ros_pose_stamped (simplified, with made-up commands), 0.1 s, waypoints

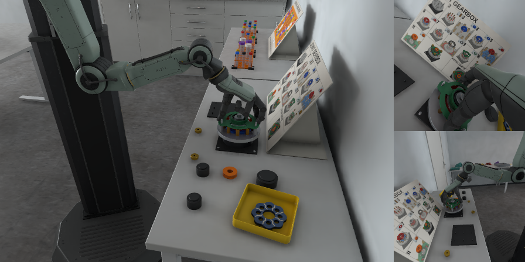R 240 516 94, -2 1 -100, 33 94 1, 107, tips 19 -7 149, 31 119 151, 8 120 150, -14 51 67. Base. Camera 1046 167 603, -81 20 -54, 25 97 -2
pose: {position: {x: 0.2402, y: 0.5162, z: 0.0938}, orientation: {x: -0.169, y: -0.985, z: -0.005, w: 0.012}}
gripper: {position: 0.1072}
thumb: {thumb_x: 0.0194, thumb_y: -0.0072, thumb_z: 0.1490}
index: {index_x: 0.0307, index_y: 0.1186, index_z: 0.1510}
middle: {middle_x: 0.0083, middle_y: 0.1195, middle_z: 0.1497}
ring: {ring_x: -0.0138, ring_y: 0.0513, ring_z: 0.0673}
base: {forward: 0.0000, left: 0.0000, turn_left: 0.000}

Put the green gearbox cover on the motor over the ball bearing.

pose: {position: {x: 0.2402, y: 0.5168, z: 0.0937}, orientation: {x: -0.169, y: -0.986, z: -0.007, w: 0.012}}
gripper: {position: 0.0929}
thumb: {thumb_x: 0.0194, thumb_y: -0.0054, thumb_z: 0.1497}
index: {index_x: 0.0308, index_y: 0.1183, index_z: 0.1510}
middle: {middle_x: 0.0081, middle_y: 0.1183, middle_z: 0.1496}
ring: {ring_x: -0.0137, ring_y: 0.0514, ring_z: 0.0672}
base: {forward: -0.0001, left: 0.0000, turn_left: 0.000}
